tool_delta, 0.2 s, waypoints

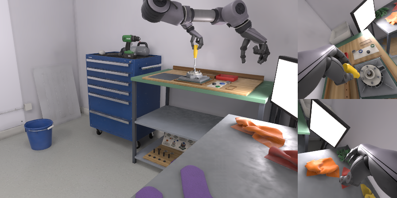R 444 123 1011, 0 100 0, 100 0 -2, 53, tips 15 13 124, 24 81 125, 5 81 126, -11 40 66, -27 38 59. L 370 137 1867, -4 100 -4, -93 -2 35, 21, tips 13 -25 124, 22 -61 125, 5 -62 124, -12 -43 55, -28 -40 51. Base. Camera 1243, 0 29 96, 100 -1 0

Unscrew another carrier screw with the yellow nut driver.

R499500500500500500501t501499500i500500500m500500500r500500500l500500500 L502500503504501446485t507461483i498519492m500521488r500500500l500500500
